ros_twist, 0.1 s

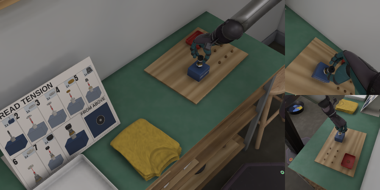R 550 21 112, -1 -1 -100, 100 -4 -1, 30, tips 15 25 124, 24 69 125, 6 69 125, -10 40 66, -22 39 60. Base. Camera -57 991 1186, 45 -46 -76, -72 -69 0

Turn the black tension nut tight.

twist: {linear: {x: 0.001, y: 0.005, z: -0.002}, angular: {x: -0.01, y: -0.01, z: 1.99}}
gripper: {position: 0.030}
thumb: {thumb_x: 0.000, thumb_y: 0.000, thumb_z: 0.000}
index: {index_x: 0.000, index_y: 0.000, index_z: 0.000}
middle: {middle_x: 0.000, middle_y: 0.000, middle_z: 0.000}
ring: {ring_x: 0.000, ring_y: 0.000, ring_z: 0.000}
little: {little_x: 0.000, little_y: 0.000, little_z: 0.000}
cmd_vel: {linear: {x: 0.000, y: 0.000}, angular: {z: 0.00}}
